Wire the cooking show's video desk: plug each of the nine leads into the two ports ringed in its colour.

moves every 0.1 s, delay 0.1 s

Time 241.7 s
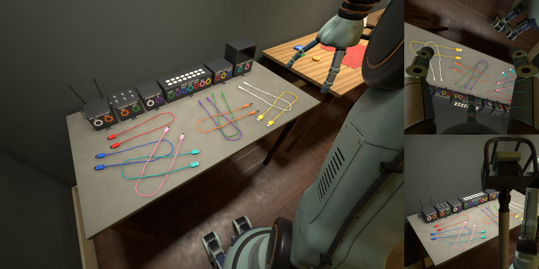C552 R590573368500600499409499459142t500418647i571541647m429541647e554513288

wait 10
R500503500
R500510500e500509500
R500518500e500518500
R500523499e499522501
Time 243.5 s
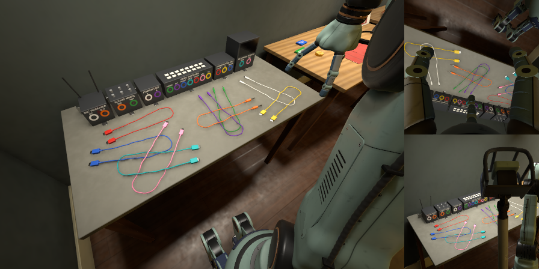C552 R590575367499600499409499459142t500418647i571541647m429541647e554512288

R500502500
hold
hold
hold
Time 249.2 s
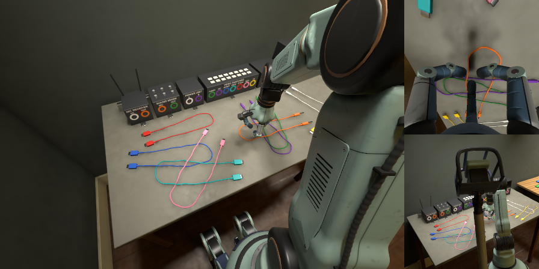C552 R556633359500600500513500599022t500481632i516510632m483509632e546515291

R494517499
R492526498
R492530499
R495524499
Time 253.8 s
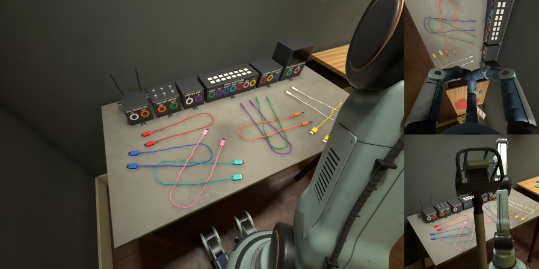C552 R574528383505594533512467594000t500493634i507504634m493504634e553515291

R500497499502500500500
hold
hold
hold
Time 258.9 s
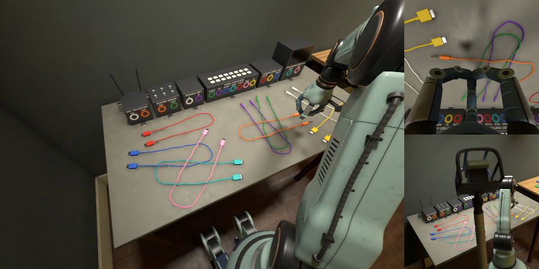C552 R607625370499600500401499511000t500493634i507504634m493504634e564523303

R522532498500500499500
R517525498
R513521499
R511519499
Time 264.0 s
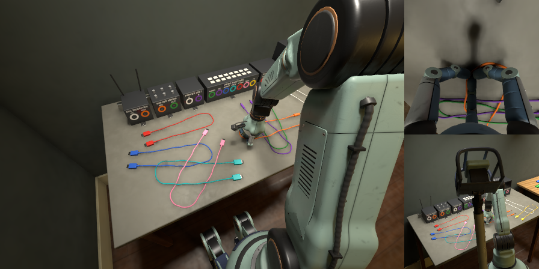C552 R553649359499600499520501598006t500489633i509506633m491506632e546521302

R500500501i496497500m504497500
R501496501t500500499i498498500m504497500
R503490502i499499499m505496499
R508482507t500503498i497498498m502498498
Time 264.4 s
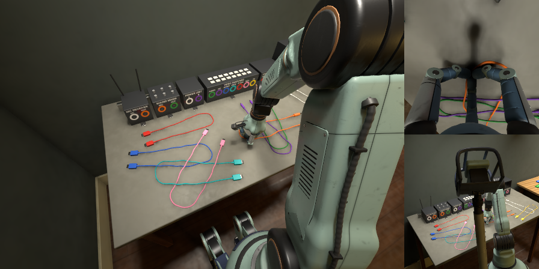C552 R553648359499600499520501598003t500489634i508505634m493505634e546521301

R515474513t500506497i495497496m504497496
R522464521t500509496i492495494m506496494
R528456525t500508495i491494493m507495493
R530452526
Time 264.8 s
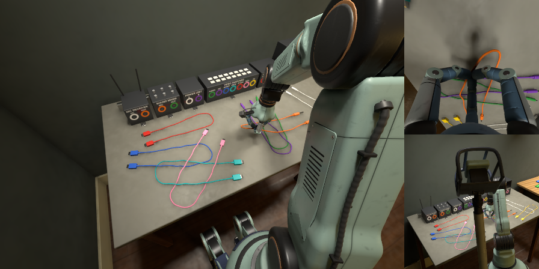C552 R561635366499600499520501598001t500491633i507505633m494505634e548519298

R530451526
R527450525
R525447523500500499500
R520444518
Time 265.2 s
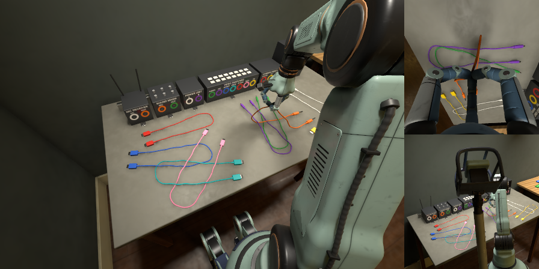C552 R573612377499600500520501598001t500491633i507505633m494505634e552519298

R514444513
R509443510
R505443507
R503442505501500500500
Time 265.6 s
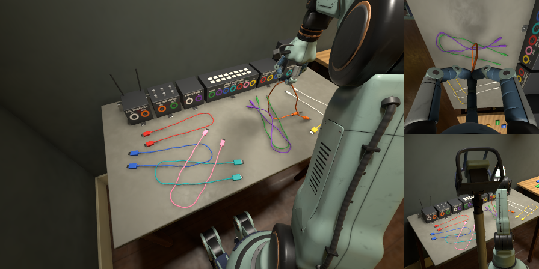C552 R579587383499600500520500598001t500491633i507505633m494505634e554520299

R502442504503500499500
R502444503505500499500
R501447503506500499500
R501456502506500499500
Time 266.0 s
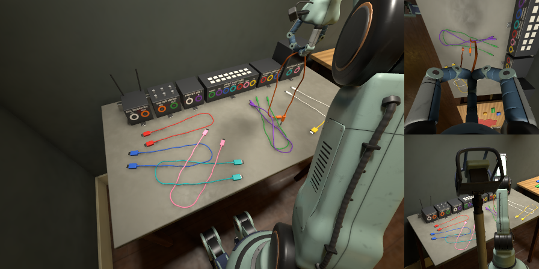C552 R580562385500600505520495598001t500491633i507505633m494505634e556520300

R501465501507500499500
R500467501508500499500
R499465500510500498500
R500461500512500498500
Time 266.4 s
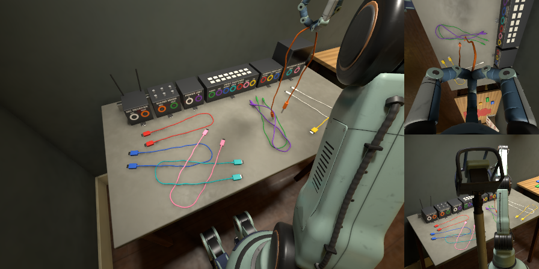C552 R580546386502599517520483597001t500491633i507505633m494505634e557520299

R500459499513500498500
R500468499512500498500
R500478500510500498500
R500490500
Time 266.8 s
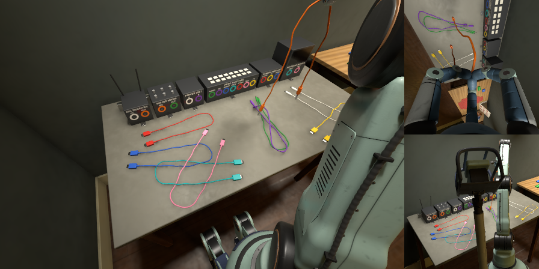C552 R581530386505594534519466592001t500491633i507505633m494505634e555517294

R500497500
R500500501501500500500
hold
hold
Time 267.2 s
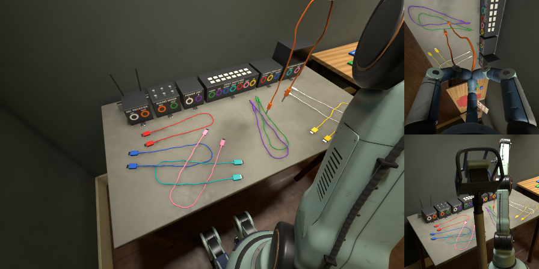C552 R581529386506593537519462591001t500491633i507505633m494505634e554515291

hold
hold
hold
hold
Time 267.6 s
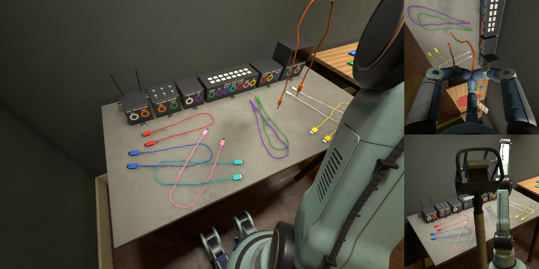C552 R581529386506593537519462591001t500491633i507505633m494505634e554515291

hold
hold
hold
hold
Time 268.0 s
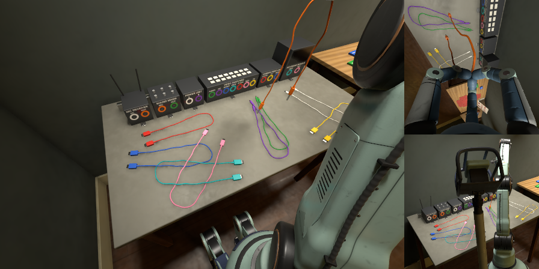C552 R581529386506593537519462591001t500491633i507505633m494505634e554515291

hold
hold
hold
R497500499501498499500
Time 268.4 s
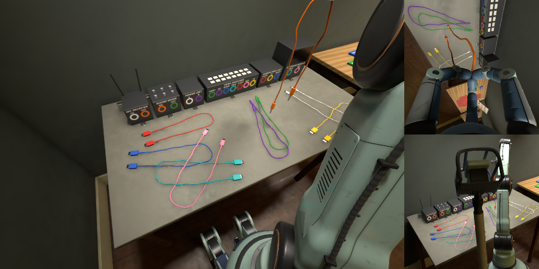C552 R581529386506593537519462591001t500491633i507505633m494505634e554515291

R493500499502496498500
R487500499502492497500
R482500499500488496500
R477500499498484495500
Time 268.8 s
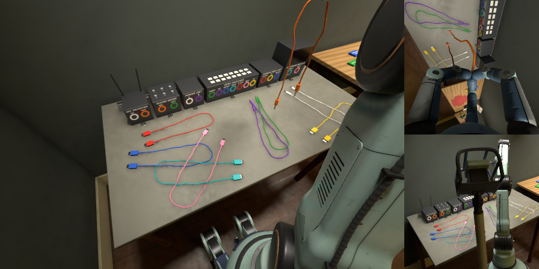C552 R576529386506591540509460591001t500491633i507505633m494505634e552514288

R473500499496481495500
R468500498494478494500
R463500498494475494500
R458500497495471493500
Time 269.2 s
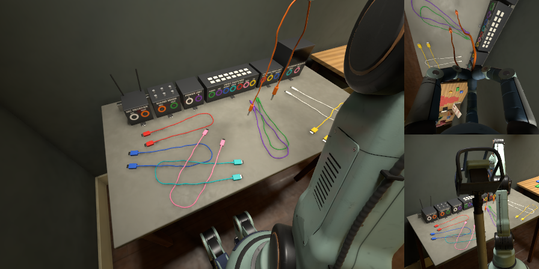C552 R564529385502594535478466592001t500491633i507505633m494505634e550514288

R455500496496468492500
R453500496498467492500
R452500496499466493500
R455500496500468494500
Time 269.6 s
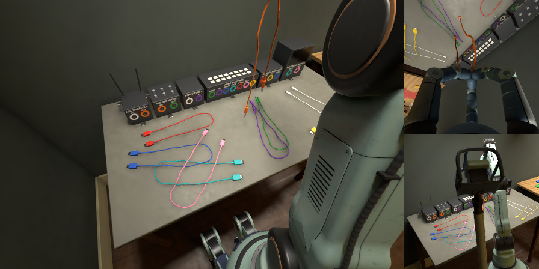C552 R543529383498595530434476571001t500491633i507505633m494505634e546515290

R458502497501470494500
R463509497500473494500
R468515497498476495500
R476517498496481496500
